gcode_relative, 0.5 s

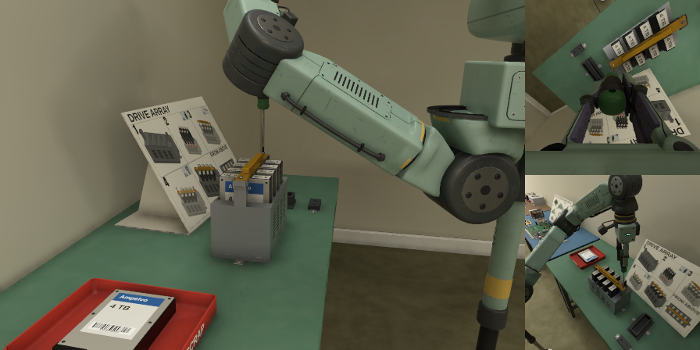R 596 -265 332, 1 -6 -100, 54 84 -5, 31. Base. Camera 406 682 385, 19 -95 -27, -98 -20 1

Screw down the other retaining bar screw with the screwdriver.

G91 G1 X-0.1 Y0.4 Z7.7 A-0.2 B1.1 C25.1 S1.0
